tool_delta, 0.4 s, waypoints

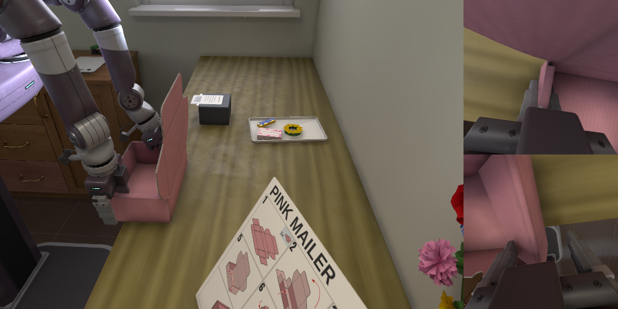R -279 544 583, 1 99 13, -7 13 -99, 85. L -180 579 820, 42 91 -2, -6 1 -100, 13. Base. Camera 1383, 0 57 82, 100 1 0

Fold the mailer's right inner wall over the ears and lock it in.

R542503523487524499499 L498500508501501501491 B500500500
